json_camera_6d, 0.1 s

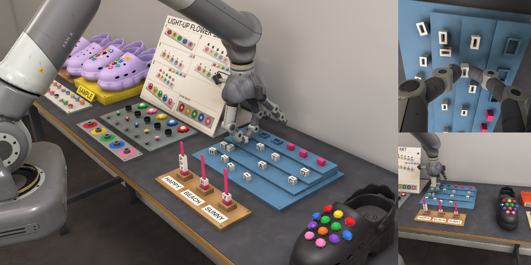R 121 5 1320, 7 89 45, 77 -34 54, 8, tips 0 -17 176, 30 117 164, 0 15 178, -30 118 162. Base. Camera 666, -7 -89 -45
{"arm": {"position": [0.121, 0.005, 1.320], "rotation": [-0.635, -0.309, 0.709, 0.769, -0.339, 0.541], "gripper": 0.008, "thumb": [0.000, -0.017, 0.176], "index": [0.030, 0.117, 0.164], "middle": [0.000, 0.015, 0.178], "ring": [-0.030, 0.118, 0.162]}, "base": [0.000, 0.000, 0.000]}

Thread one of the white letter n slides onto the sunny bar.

{"arm": {"position": [0.111, 0.004, 1.281], "rotation": [-0.628, -0.312, 0.713, 0.775, -0.336, 0.535], "gripper": 0.000, "thumb": [0.000, -0.013, 0.174], "index": [0.030, 0.117, 0.163], "middle": [0.000, 0.010, 0.176], "ring": [-0.030, 0.111, 0.167]}, "base": [0.000, 0.000, 0.000]}
